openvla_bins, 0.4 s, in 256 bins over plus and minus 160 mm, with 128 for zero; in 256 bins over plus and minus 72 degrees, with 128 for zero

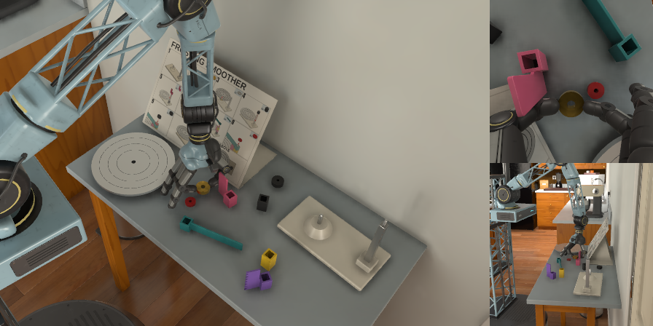R -125 73 1517, -1 79 61, -91 25 -34, 36, tips 0 -31 158, 30 105 172, 0 28 160, -30 107 170. Base. Camera 2026, 6 -65 -76

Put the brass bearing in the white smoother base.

126 126 122 128 128 128 36 128 129 127 128 127 129 128 127 127 128 122 131 128 128 128
